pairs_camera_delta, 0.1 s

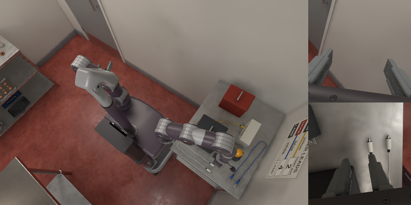R 436 402 1254, 11 39 91, -60 76 -25, 33. L -368 -282 1363, 14 -79 60, 93 -11 -36, 94. Base. Camera 1451, -10 -40 -91

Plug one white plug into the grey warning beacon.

R: position x=-9 y=+30 z=+17 rotation rx=-1.2 ry=+1.3 rz=-0.1 | L: position x=+0 y=+0 z=+0 rotation rx=-0.1 ry=+0.0 rz=+0.0 | base forward=+0 left=+0 turn_left=+0.0
